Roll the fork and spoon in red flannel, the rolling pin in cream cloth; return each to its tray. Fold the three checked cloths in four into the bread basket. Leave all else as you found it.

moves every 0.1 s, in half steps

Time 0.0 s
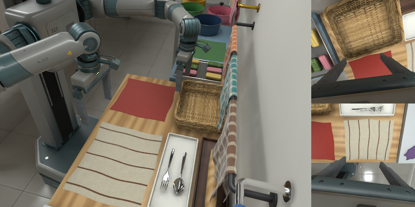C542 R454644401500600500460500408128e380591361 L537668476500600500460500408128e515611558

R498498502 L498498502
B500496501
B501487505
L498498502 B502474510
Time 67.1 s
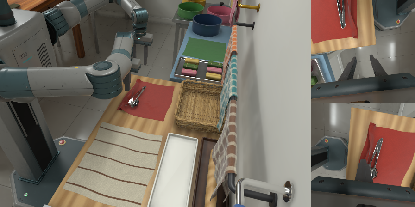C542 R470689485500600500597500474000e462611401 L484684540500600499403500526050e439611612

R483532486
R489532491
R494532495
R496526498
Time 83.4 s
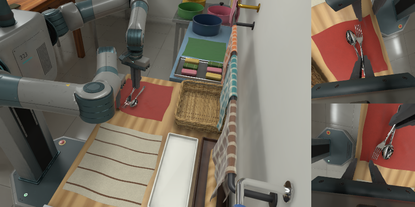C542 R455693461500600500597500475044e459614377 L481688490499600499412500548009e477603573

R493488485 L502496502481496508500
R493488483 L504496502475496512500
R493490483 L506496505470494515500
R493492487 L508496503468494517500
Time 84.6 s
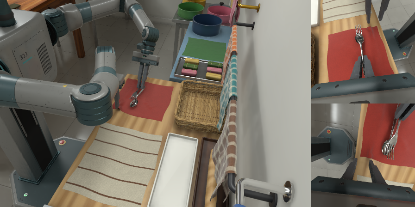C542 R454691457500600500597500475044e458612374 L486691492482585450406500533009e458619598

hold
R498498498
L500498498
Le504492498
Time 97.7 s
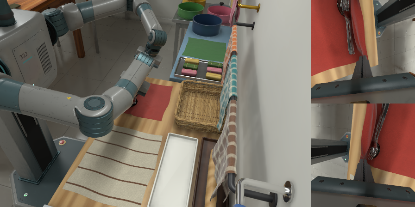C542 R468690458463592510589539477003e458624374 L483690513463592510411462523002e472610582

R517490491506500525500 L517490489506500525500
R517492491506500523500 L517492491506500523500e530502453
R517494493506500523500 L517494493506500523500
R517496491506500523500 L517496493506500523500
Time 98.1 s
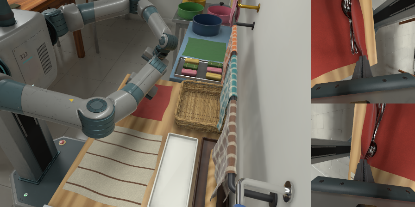C542 R471689457451586513584550478003e459627376 L486689512451586512416450522002e477611575

R517500491506500523500 L517498491506500523500
R517502491506500523500 L517500491508500521500
R517502493504500520500 L519502494508500521500
R517502493504500520500 L519502494506500521500
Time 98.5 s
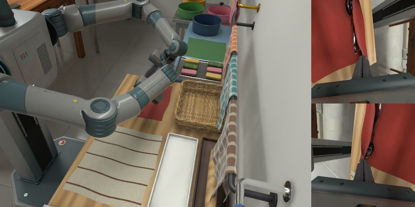C542 R475690455439577516575563480003e459632381 L490690510439577516425437519002e481614567

R517504493504500518500 L517502493504500518500
R515504493505500516500 L515502493505500516500
R511502495503500512500 L511502495505500512500e518506455
R506502497503500508500 L507502495503502508500e516502461
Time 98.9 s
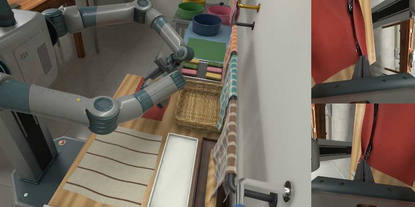C542 R478690455431570518568571482003e460635386 L493691509431570518432429518002e485617559

Re503498516
hold
L498498500500500500500
R498498498
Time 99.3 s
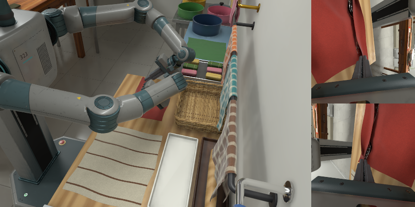C542 R478691455430569518567572482003e460635388 L493691509431570518433428518002e486616557

hold
hold
hold
hold
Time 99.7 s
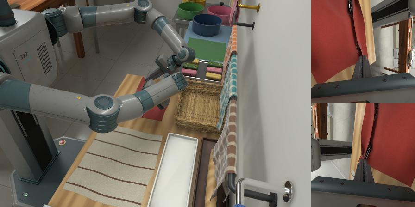C542 R479691455430570518567572482003e460634388 L493691509430570518433428518002e486616557

R500498498500500502500 L502498498502500502500
R504500496 L506498499
R509502495502500502500 L510500497
R511504495502500502500 L510502497500500502500
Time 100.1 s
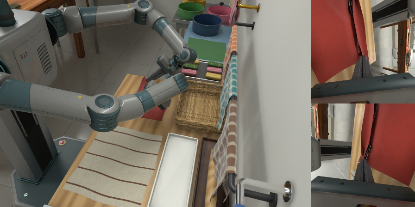C542 R480691454430569519566573483003e461635389 L495691509430569518434427517002e486617556

R509506495 L509504495
R506508497 L506508497
R505510494 L506508497
R502508496 L504508498
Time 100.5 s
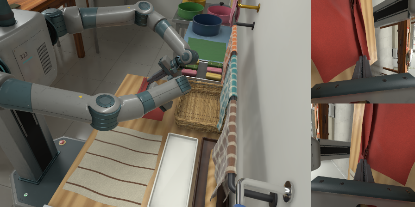C542 R482693454429568519566573483003e461636391 L496692509429568518434427518002e487618554

R500506496 L500506498
hold
hold
hold
hold
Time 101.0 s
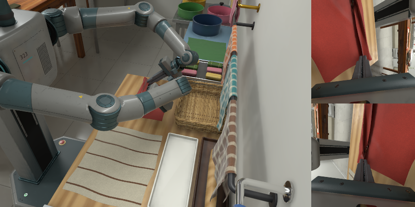C542 R482693453429568519566573483003e461636391 L497693509429568518434427518002e487619553

R498498500500500500506 L498498498502500500506
L498496500
R496498498500500500506 L498496500500500500511
hold
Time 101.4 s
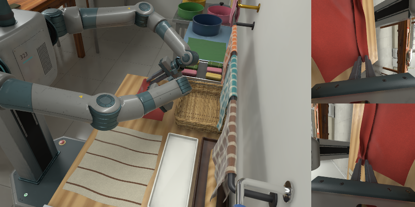C542 R482693453429568519566573483013e461636392 L497693509429568519434427517013e487619553

R496496496500500500504 L498496500500500500503
R500494498 L500494498
R502492496500500500503 L504492498500500500504
R506490497 L508490497
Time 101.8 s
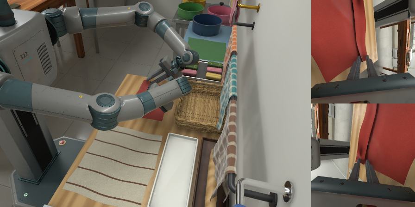C542 R483693453429568519566574483020e461636392 L497693509429568518434427517020e487619553

R509488495500500498504 L511488495500500498503
R512484495498500496500 L513484493
R517482493499500494503 L517480493501500494503
R521478492497500492500 L521478494499500492500
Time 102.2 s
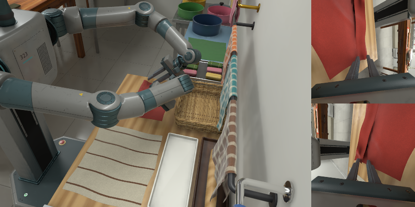C542 R485691453430569518566573482027e461634393 L499691508429568518434427517026e488618551

R523476492497500488503 L525476492497500488504e501478492
R525476490495500486500 L527478490495500484500e501472494
R527480490496500482504 L527480490496500482504e498474500
R527486490494500479500 L527484490494500479500
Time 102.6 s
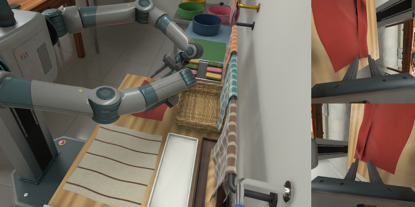C542 R490687451436575517572566481034e462629393 L505687507436575517428434519034e487613551

R529490491494500475505 L529488491492500475504
R531494489493500469500 L531492491493500469500
R533492489491500465503 L533492489491500465503
R533492489491500461500 L533494489489500461500
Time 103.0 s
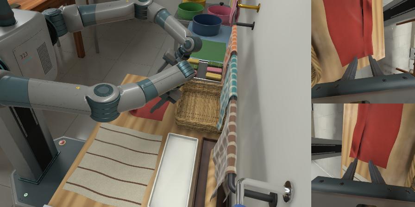C542 R496686450449585513582552478042e462624389 L510686505449585513418448521041e486609556

R531494489489500461500e495462467 L531496489489500461503
R529496491491500461500e495460467 L531496491489500461500
R527498492491500463503e495466471 L527496490489500463500e483480535
R523502492491500463500 L525500492489500465500
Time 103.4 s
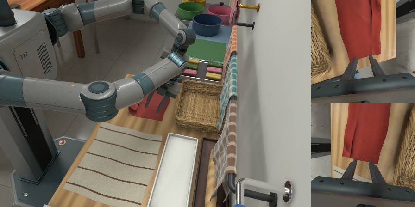C542 R501686448470595508592531476045e461617383 L516686504470595508408469524044e482605563

R521504492491500465500 L521504494491500465500
R519508492491500467500 L519508494491500465500
R517508493493500469500 L517508493491500467500
R512508495494500473500 L512508495492500473500
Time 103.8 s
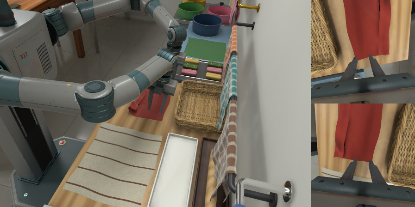C542 R505687447490599502596510475045e460613378 L520687503491600503404490525044e479604570

R508506497496500480500 L508506497494500479500
R504504496497500488500 L504502496
hold
hold
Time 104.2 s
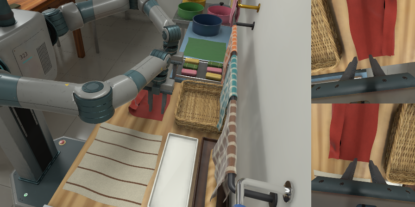C542 R507688447499600500597501475045e459612376 L521688502499600500403499525044e477605573

hold
L498500500
R498504500 L498506500
R498514500 L498514502
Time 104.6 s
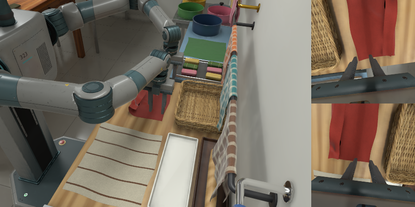C542 R507688447499600500597501475045e459612376 L522689502499600500403499525044e477605573

R500524500 L498522502500500498500
R500530498498500498500 L498528504
R502530498 L498530504
R500530498 L498530504
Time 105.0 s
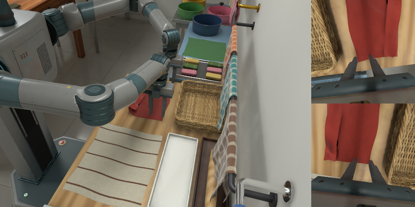C542 R507693447500600500597500475045e459615377 L522693503500600500403500525044e477607574

R500526498 L500526502e505510494
R500522498 L500520502
hold
R498504500 L498504500
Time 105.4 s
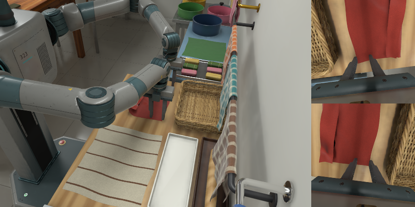C542 R508697447500600499597500475045e459618377 L522697504500600500403500525044e477608573

hold
hold
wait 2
R498502498 L496500498
R498506498 L496504498
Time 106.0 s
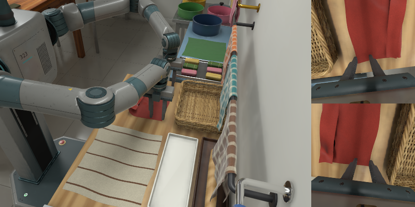C542 R508698447500600499597500475045e459618377 L522698504500600500403500525044e477609574

R498508498 L498508498
R498506500 L498508500
R498508500 L498508500
R498506500500500500494 L498508500500500500494
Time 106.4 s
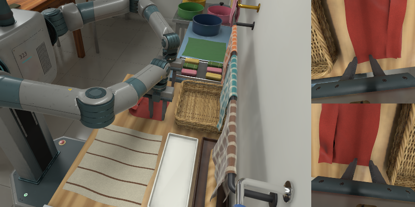C542 R508698447500600500597500475045e460619378 L522698504500600500403500525044e477609573

R496506500 L496506500
R494504499500500500490 L494506501500500500495
R494504499
R492504499500500500497 L492504501500500500496
